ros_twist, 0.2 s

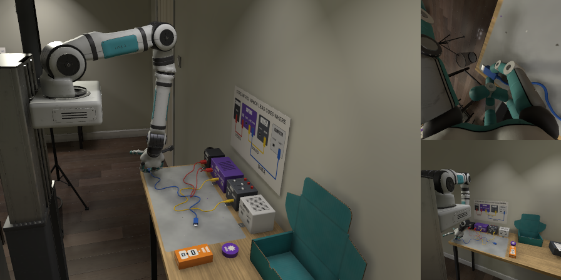R 359 244 25, -4 56 -83, -53 -72 -45, 90, tips 0 -124 124, 13 -6 146, -12 -17 93, -11 11 146, -112 -36 129. Base. Camera 178 -1149 745, 30 88 -37, 95 -30 5

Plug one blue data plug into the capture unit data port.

twist: {linear: {x: -0.003, y: -0.002, z: 0.065}, angular: {x: 0.00, y: 0.00, z: 0.00}}
gripper: {position: 0.075}
thumb: {thumb_x: 0.000, thumb_y: 0.000, thumb_z: 0.000}
index: {index_x: 0.000, index_y: 0.000, index_z: 0.000}
middle: {middle_x: 0.000, middle_y: 0.000, middle_z: 0.000}
ring: {ring_x: 0.000, ring_y: 0.000, ring_z: 0.000}
little: {little_x: 0.000, little_y: 0.000, little_z: 0.000}
cmd_vel: {linear: {x: 0.000, y: 0.000}, angular: {z: 0.00}}
